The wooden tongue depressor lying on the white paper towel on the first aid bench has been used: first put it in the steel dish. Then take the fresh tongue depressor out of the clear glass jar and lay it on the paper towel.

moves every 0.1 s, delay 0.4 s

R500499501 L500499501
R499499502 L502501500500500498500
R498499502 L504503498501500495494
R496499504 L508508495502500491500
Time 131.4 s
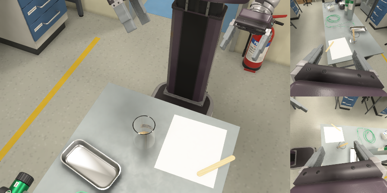C552 R498630413547571448466461415094e485531479 L571651408453554430426518564094e607554431

R494500505 L512511492502501487494
R492500507 L517513489503501483500
R490500509 L520514486504500481493
R487499510 L521515484506499480500
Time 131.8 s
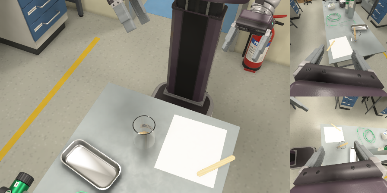C552 R497629413547571448466461415094e485531480 L572652407455557431427521565088e606553431

R485499511 L522514482507499480492
R484500512 L522512480508499480500
R483500513 L521510478508498480490
R482500514 L519508475510497482500
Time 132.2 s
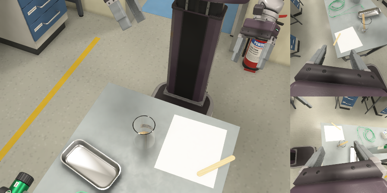C552 R494630416547571448466461415094e484531481 L579658401469569434434534567075e601551430

R481500514 L516506472512497484486
R481500515 L509504467514497487500
R481500515 L499502461516497492490
R481500514 L485499459516498499500
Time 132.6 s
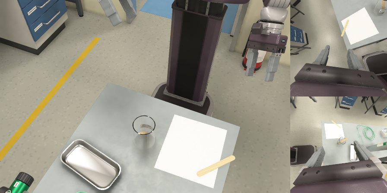C552 R487629420547571448465460415094e480531483 L588664393491581443443543570057e594548429

R482500513 L473496461513500506491
R483499513 L467494464510502511500
R484499513 L463491465507504514500
R486499513 L460487467505506516500
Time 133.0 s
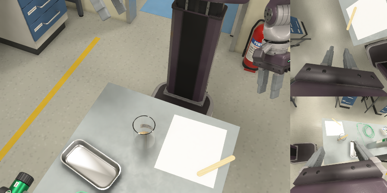C552 R479629426547571448465460415094e477531485 L590666378505592461446536577033e587547424

R487500511 L458485470503507518500
R489500509 L460484473501507518500
R491500507 L464484475499507517497
R494499505 L472487481499506513497
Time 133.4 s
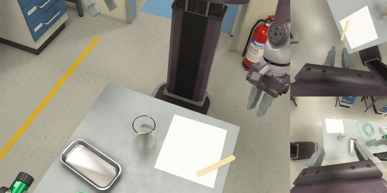C552 R472629431547571448465460415094e473531488 L576663362489596474446516582024e584549416

R496499504 L481490488499505510500
L490494494499503506500
L498497499
hold
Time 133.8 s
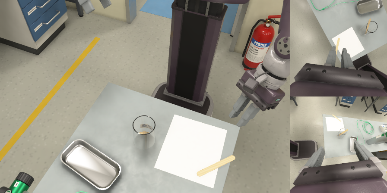C552 R467630434547571448465460415094e470531489 L560657351465591478452502588021e583554412

hold
hold
hold
hold
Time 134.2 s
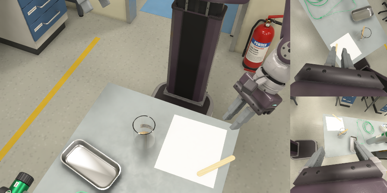C552 R466629435547571448465460415094e470531490 L556655348458588479456500590021e583556410

R501499502 L501499502
hold
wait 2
R500499501
R500500501 L501500501
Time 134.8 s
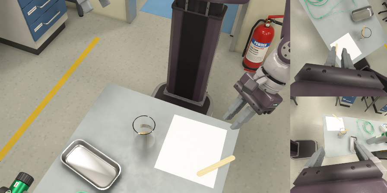C552 R466629435547571448465461415094e470531490 L556655349458588479456500590021e583556411

R500504501e500504499 L501504501e500505500
R500509501e500510500 L500509501e500511500
R500514501e501515500 L500514501e500516500
R500518501e500519500 L500517501e500519500
R501522501e499522499 L501522501e500523499
R501526501e497524497 L500526501e500526498
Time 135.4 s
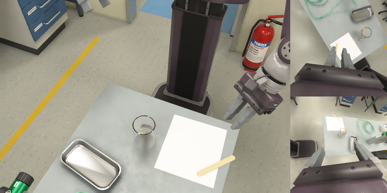C552 R466630435547571448465460415094e470532490 L556656349458588479456500590021e583557410

R501526501e497524498 L500526501e500525498
R500523502e499523499 L500522501e500523499
R500520502e501521500 L501520502e500521500
R500520502e500521500 L501520502e500521500
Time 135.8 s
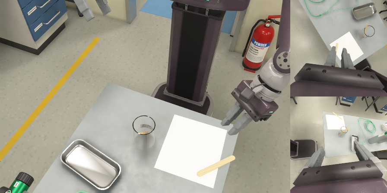C552 R466638435547571448465461415094e470540489 L556664349458588479456500590021e583564410

R501521501e500522499 L500521501e500522499
R500520501e500521499 L500520500e500522500
R500519500e501520500 L500519501e500521500
R500521501e500521499 L500520501e500521500
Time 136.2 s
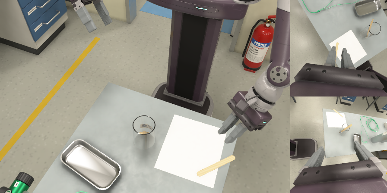C552 R466648435547571448465461415094e469549489 L556674349458588479456500590021e583574410

R501521501e500521500 L500521501e500522500
R500521501e500521499 L501521501e500522500
R500520501e501521500 L501520501e500521500
R500521501e500522500 L500520501e500522500
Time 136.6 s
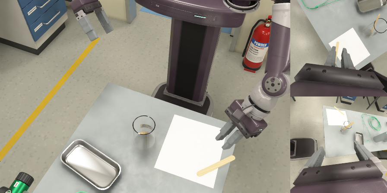C552 R466657435547571448465461415094e469558489 L556683348458588479456500590021e583583410

R501521501e500522500 L500521501e500523500
R501521501e500522500 L500521501e500523500
R500521501e501521500 L501521501e500522500
R500521501e500522500 L500521501e500522500
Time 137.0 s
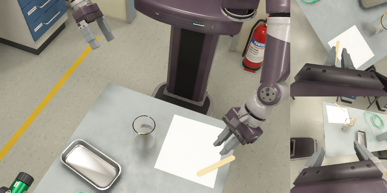C552 R466666435547571448465461415094e469567489 L556692349458588479456500590021e583592410

R500522501e500522499 L500521501e500523500
R500521501e500522500 L500520501e500522500
R500521501e500522500 L501521501e500522500
R501520501e501521500 L501521501e500522500
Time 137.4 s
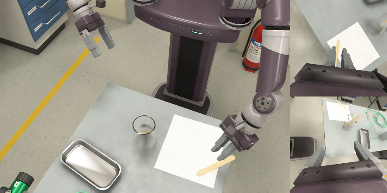C552 R466675435547571448465460415094e469576489 L556701349458588479456500590021e583601410

R501519501e501521500 L500519501e500521500
R500516501e503519502 L500515501e500518501
R500511501e503515502 L500511501e500514501
R500506501 L500506501e500509501
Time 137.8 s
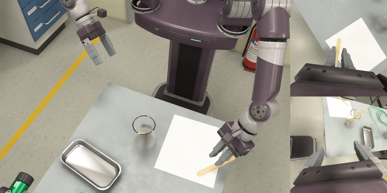C552 R466684435547571448465461415094e469585489 L556710349458588479456500590021e583610410

hold
hold
hold
hold
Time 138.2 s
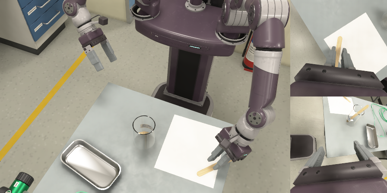C552 R466691435547571448465461415094e470593490 L556717349458588479455500590021e583618411

hold
L501500501
L500502501
L500505500
L499506500
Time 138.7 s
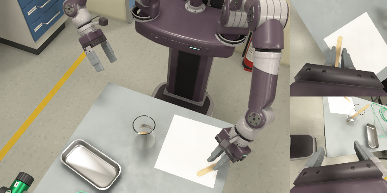C552 R466692435547571448465461415094e470594490 L556718349458588479456500590021e583619411

L500505501
L500505501
L500505501
L499505501
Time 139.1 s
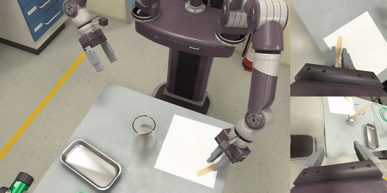C552 R466692435547571448465461415094e470594490 L556719348458588479456500590021e583619410

L500504501
L500503501
L500502501
L500501501
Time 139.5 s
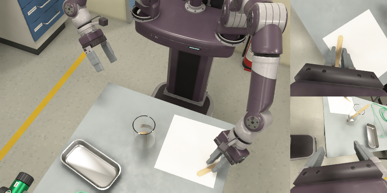C552 R466692435547571448465461415094e470594490 L556722349458588479456500590021e583621409

L500499501
hold
hold
hold
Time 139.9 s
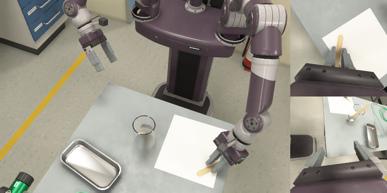C552 R466692435547571448465460415094e470594490 L556723349458588479456500590021e582622409

hold
hold
L500499500500500500490
L500499500500500500490
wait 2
L501496501
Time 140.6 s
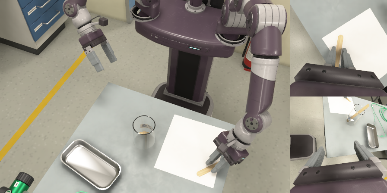C552 R466692435547571448465461415094e470594490 L556723349458588479456500590021e582622409

L501490501
L500484501
L500481501
L500482501
L500488501
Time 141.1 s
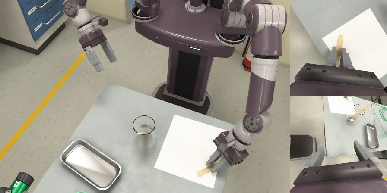C552 R466692435547571448465461415094e470594490 L556722348458588479456500590017e582622409

L500494501
hold
hold
hold
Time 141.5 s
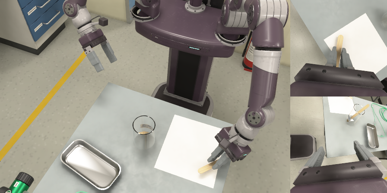C552 R466692435547571448465461415094e470594490 L556716348458588479455500590017e583617411

L500492501499501500500
L498483501498502500500
L490473501497504500500
L479467502496506500500
L465465502495509501500
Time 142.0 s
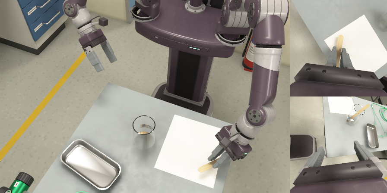C552 R466692435547571448465461415094e470594490 L556714348458588479456500590017e583617412

L455468503494510501500
L449472503493510501500
L446476503492510500500
L444480503493510500500
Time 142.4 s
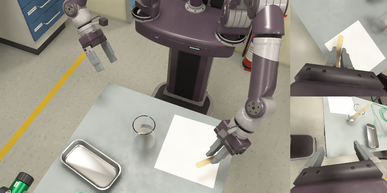C552 R466692435547571448465461415094e470594490 L551705349457587478460504592017e581611416

L443481503493510501500
L444483503493510501500
L444483503492510501500
L443484503492510501500
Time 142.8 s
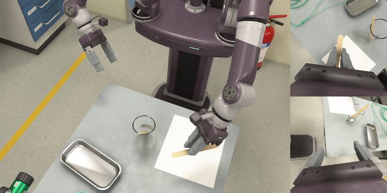C552 R466692435547571448465461415094e470594490 L531693349454585476474513596017e572607420

L443483502492509501500
L443484503492509500500
L444485503492510500500
L443490503491510501500
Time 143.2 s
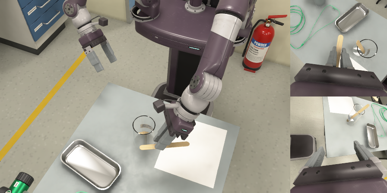C552 R466692435547571448465461415094e470594490 L508686350450583475488522597017e562608422

L442496503491510501500
L444508502490510501500
L449520502490510500500
L458534502490510501500
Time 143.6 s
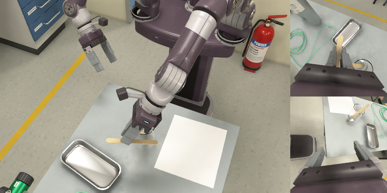C552 R466692435547571448465460415094e470594490 L484680351448581473501533594017e551613422

L468544502492509501500
L481550501493507501500
L490548500495504500500
L497539500496503500500
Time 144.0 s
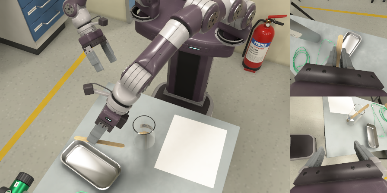C552 R466692435547571448465460415094e470594490 L461683352444578470515544588017e538626420

L500529500
L502517500
L502508500
hold
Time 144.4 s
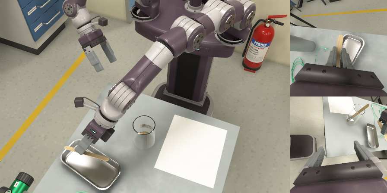C552 R466692435547571448465460415094e470594490 L451702352441575469524552582017e532642419

hold
hold
hold
hold
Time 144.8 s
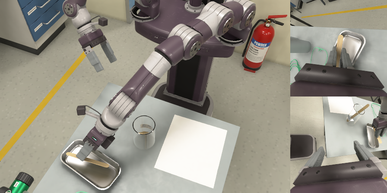C552 R466692435547571448465461415094e470594490 L450710352441574469525554580017e531648418

L502499500
hold
hold
L502499501
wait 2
L502503500
L502509500
L502513500
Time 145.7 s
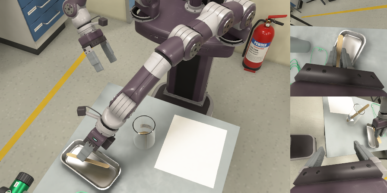C552 R466692435547571448465461415094e470594490 L450711352441574468525554580017e531648418

L501514501
L501513501499500501500
L501510501499500501514
L502505501500500500513
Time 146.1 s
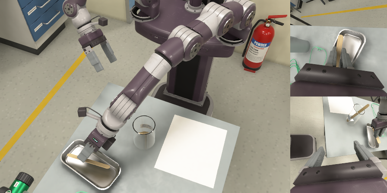C552 R466692435547571448465460415094e470594490 L451713352441574469525554581017e531649418

hold
hold
hold
L501499500
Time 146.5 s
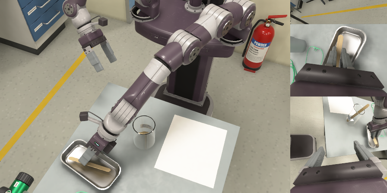C552 R466692435547571448465461415094e470594490 L451718352440574468524555580029e531653418

hold
hold
hold
hold
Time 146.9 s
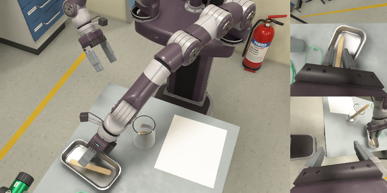C552 R466692435547571448465461415094e470594490 L451719352441574468525554580030e531653418

L502492501497501497500
L503484501495503493500
L505471501491506488500
L509462502488509482500
L517454503484513477500
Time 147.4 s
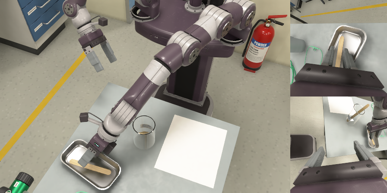C552 R466692435547571448465461415094e470594490 L451719351441574468525554580030e531654417

L526453506483516474500
L533457509485518473500
L537463511487518474500
L540470513489518475500
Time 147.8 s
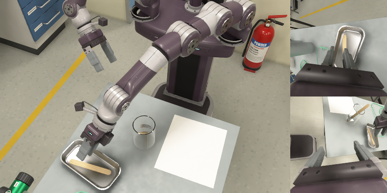C552 R466692435547571448465461415094e470594490 L453707352453580463544558568030e529646420

L543474514490519476500
L545478515492519477500
L545482515494519478500
L545487515495519478500
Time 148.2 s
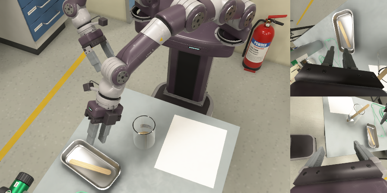C552 R466692435547571448465461415094e470594490 L466690355472584454578548541030e531627426

L543491515496519479500
L538499514498518482500
L532507512500516485500
L522513508501512490500
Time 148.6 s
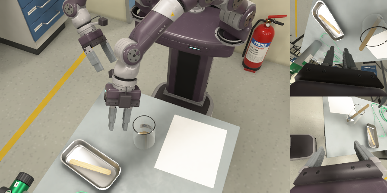C552 R466692435547571448465461415094e470594490 L483682361485586450596523512030e539611433

L512516505502508495500
L505513502
L503508502
hold
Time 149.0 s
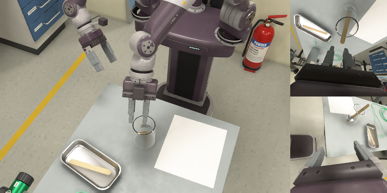C552 R466692435547571448465461415094e470594490 L497682366493586450599500487030e546603438

L501500501
hold
hold
L501504498
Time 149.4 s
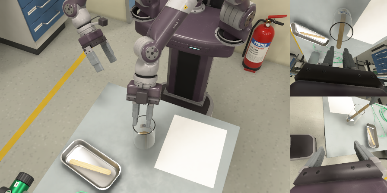C552 R466692435547571448465461415094e470594490 L499687367493587452598498482030e547603437

L501509496
L500513496
L500514496500501500500
L500513497
L501509498
